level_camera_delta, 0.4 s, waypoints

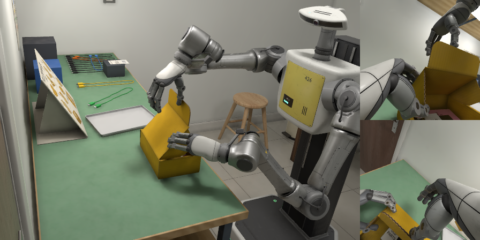R -4 468 1052, 6 100 3, -84 7 -53, 68, tips 12 9 134, 25 93 136, 7 94 135, -11 94 131. L 47 588 1011, -58 46 67, 79 50 35, 56, tips 13 -16 133, 26 -87 135, 7 -91 135, -10 -94 131. Base. Camera 1510, 3 44 90, 100 -7 0

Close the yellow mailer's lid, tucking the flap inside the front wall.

R514501505500501500502t500498499i500500500m500500500r500500500 L500502500500501498486t494486498i499510499m499510499r500505500 B500500500
